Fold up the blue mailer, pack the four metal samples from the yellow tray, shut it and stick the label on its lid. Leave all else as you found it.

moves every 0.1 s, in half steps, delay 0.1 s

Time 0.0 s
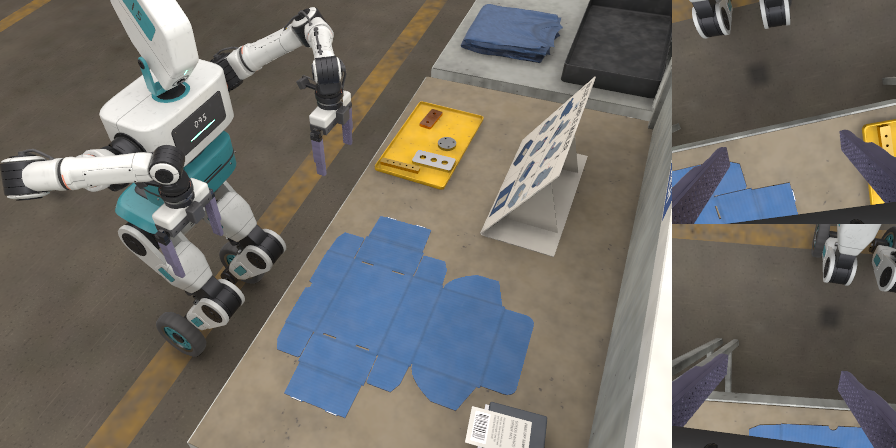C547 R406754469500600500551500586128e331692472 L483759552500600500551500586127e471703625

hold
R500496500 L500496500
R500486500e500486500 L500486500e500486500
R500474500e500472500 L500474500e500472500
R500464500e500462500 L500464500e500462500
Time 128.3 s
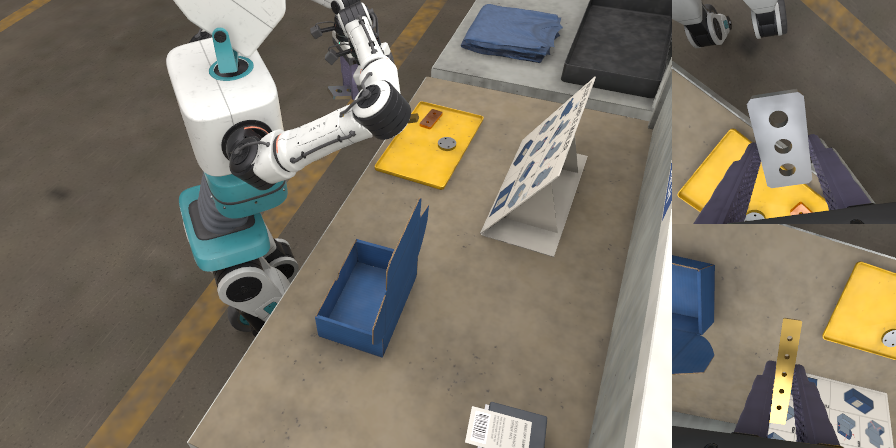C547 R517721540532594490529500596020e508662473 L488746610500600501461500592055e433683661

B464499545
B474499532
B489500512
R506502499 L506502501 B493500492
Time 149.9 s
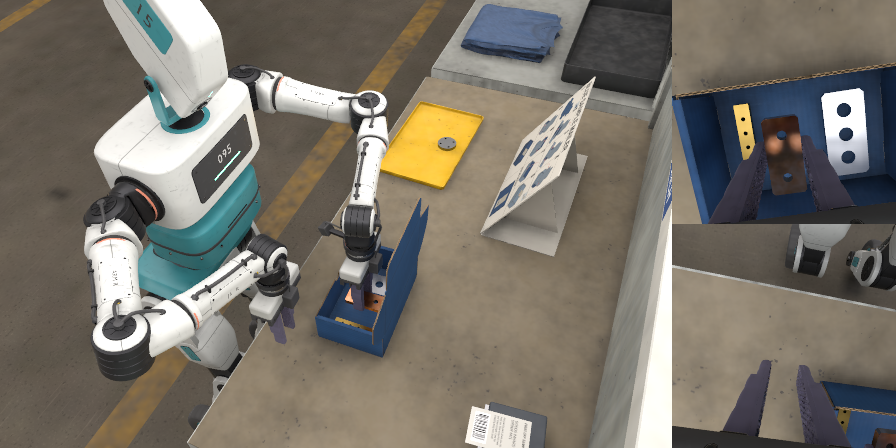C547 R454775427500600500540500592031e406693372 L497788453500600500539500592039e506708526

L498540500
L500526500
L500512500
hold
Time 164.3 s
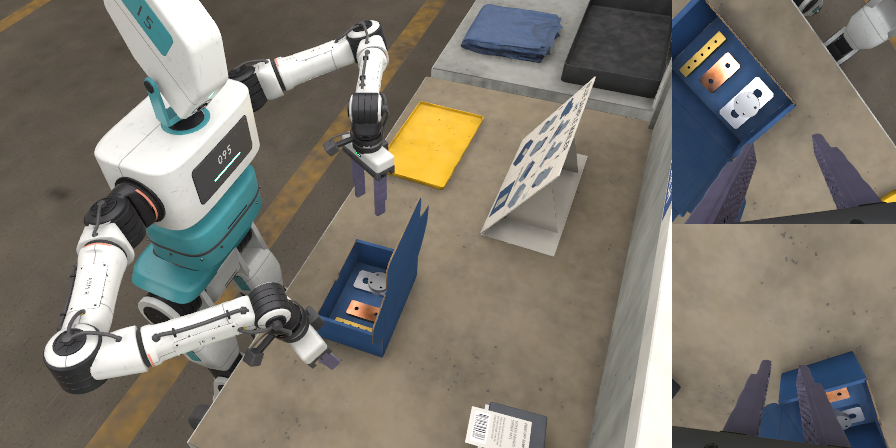C547 R480760403528594519444500583031e389695368 L504745494501600500444500583065e508685568

B499500501
B492500510
B482500524
B477499532
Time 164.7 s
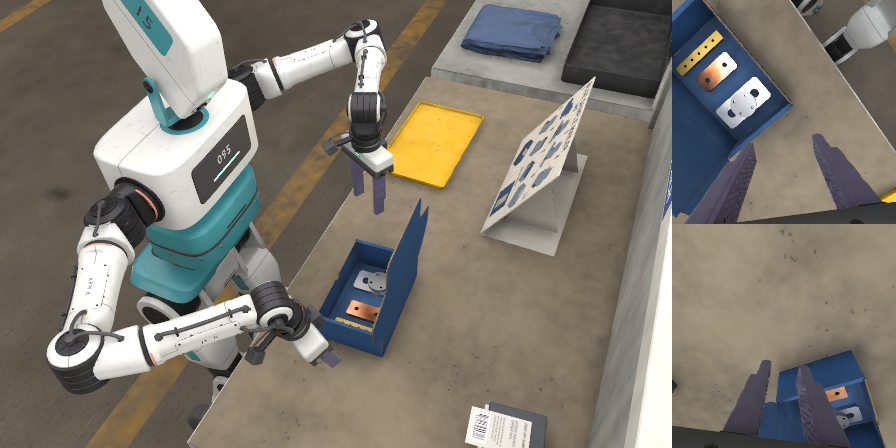C547 R480760407527594520441500581031e390695370 L502746499500600501441500581065e502685573

L497498505 B481499527
hold
L503502495
L503502495500500502500
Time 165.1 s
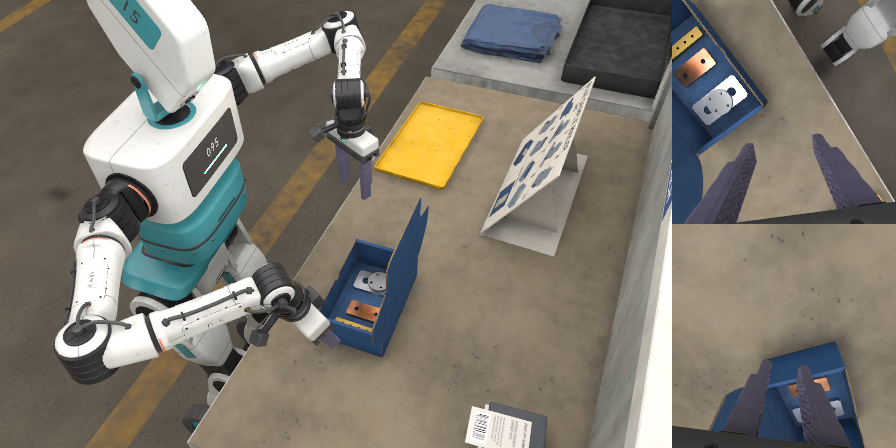C547 R480760413527594521438500578031e392695371 L497745506501600500438500578065e494685581

hold
hold
hold
hold
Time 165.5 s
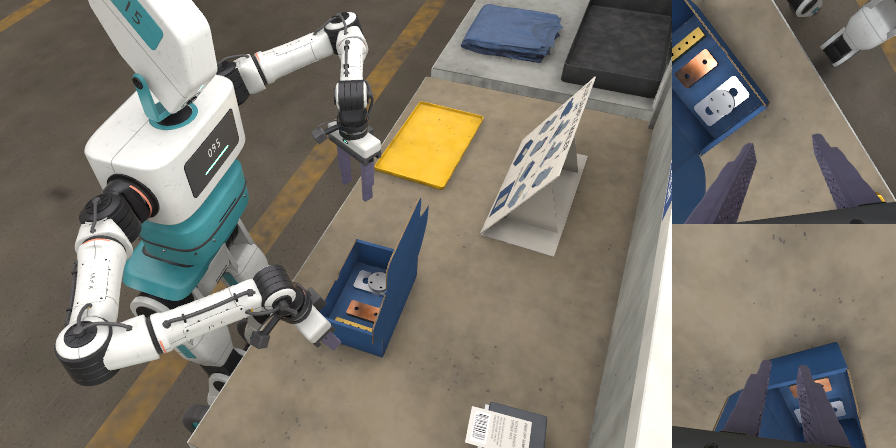C547 R480760413527594521438500578031e392695371 L497745506500600500438500578065e495685580

R524476488501484494508 L518492488487492515472
R550450476503468489500 L537482475473484531500
R565428472512460489500 L552476467461480542500
R570418475520454489500 L559472461454478548500
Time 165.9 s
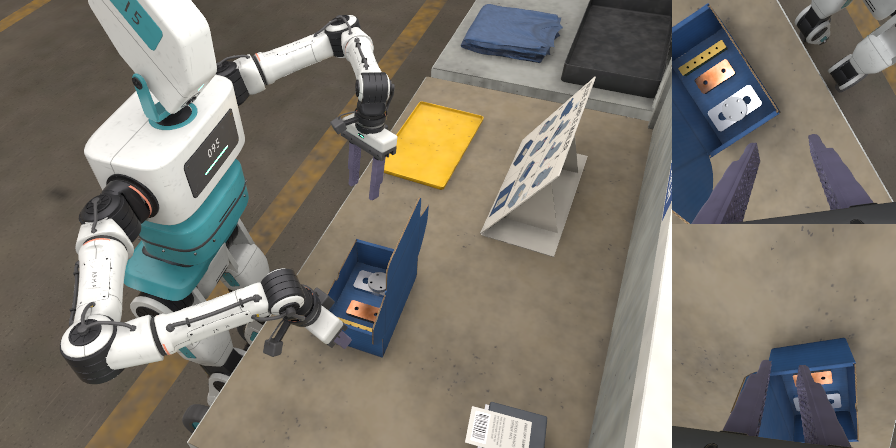C547 R491748408527590534421501561039e397694373 L506741500476594477429499570037e495690584

R570432491526454490500 L562470458450476547500
R566458509528460489500 L562472458447476544500
R542482511517476494500 L562472458444474542500
R515496503505492497500 L560470459444474540500
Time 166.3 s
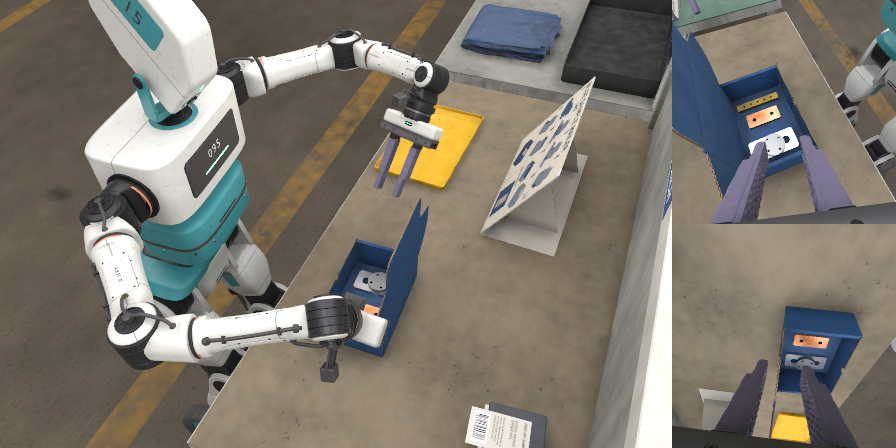C547 R502740409520582553408497540039e414695379 L518735492457569442419498558037e495702584

L558468459441474537500
L558470457442476532500
L553474463447478527500e495576479
L544480471456482521500e492576473
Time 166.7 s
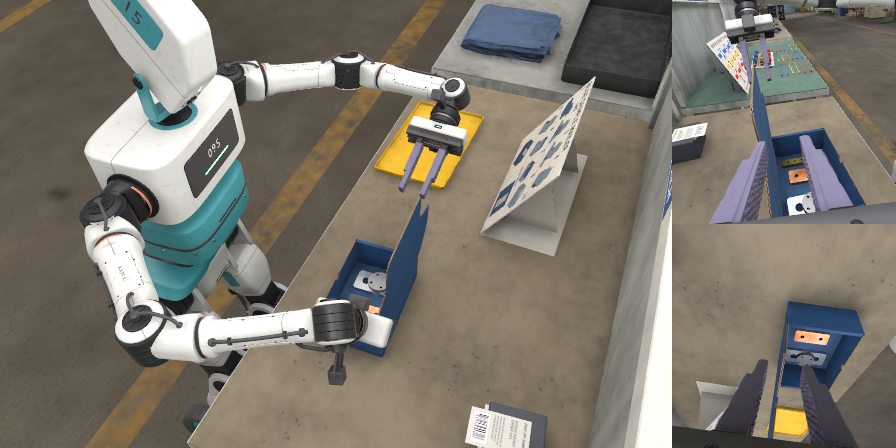C547 R502740409521582554408498539039e413696379 L530729483457526414410498544037e495717581

L525490486474488512500
L507496494
hold
hold
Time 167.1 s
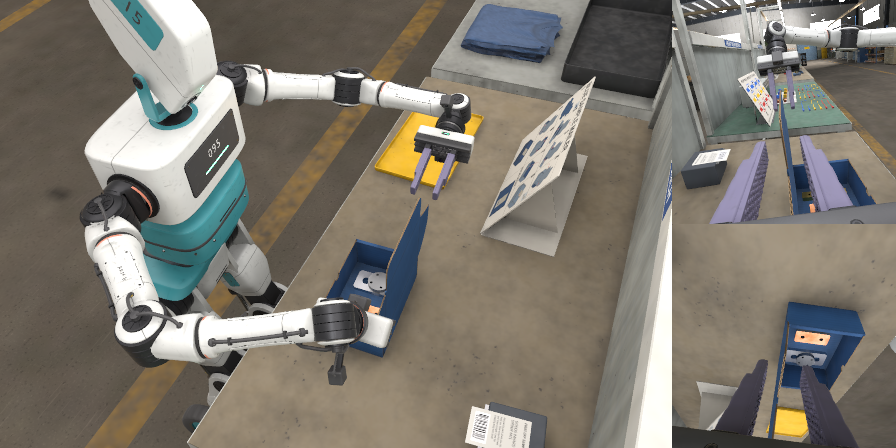C547 R502740409521582553408498540039e413696379 L533727481461514409408498539037e494722579

hold
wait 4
R500500502500500500503 L490504476500502500497e498516484
L480508451500502498497
L478508442
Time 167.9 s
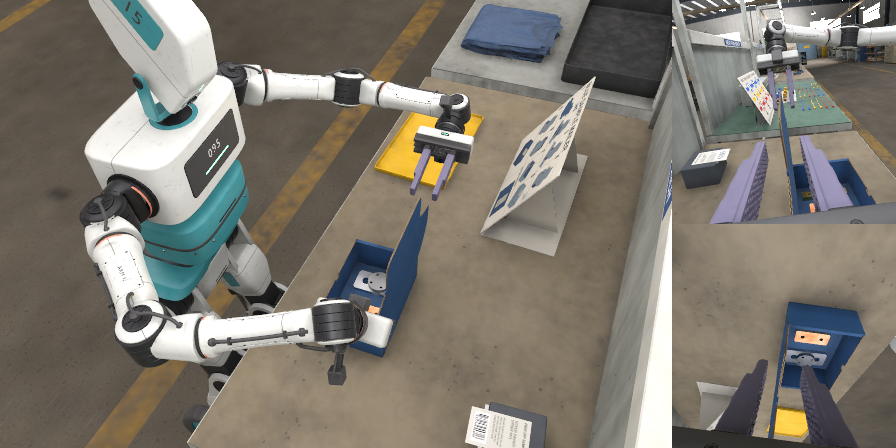C547 R502740409521582553408498540039e413696379 L531728476460514410409498540037e494725576

L479506445
L479506454
L483506463
L493504479
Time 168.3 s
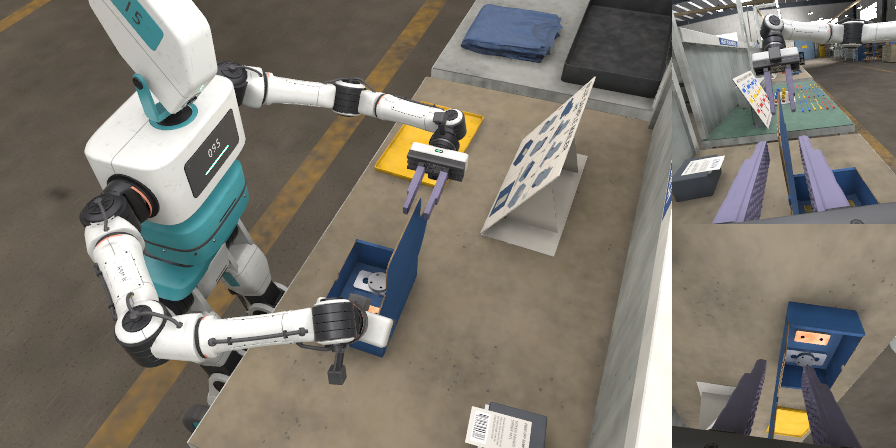C547 R502740409521582553408498540042e413696379 L527729466460514410408498540034e494727572

hold
L500500500
hold
L500500500498500500465
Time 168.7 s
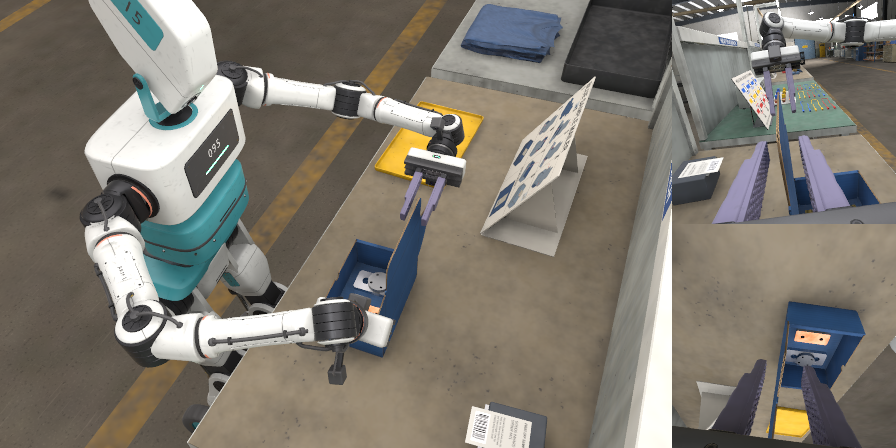C547 R502740409521582553408498540042e413696379 L526730465460514409408498540034e494727572

hold
L500500500500500500500
hold
hold
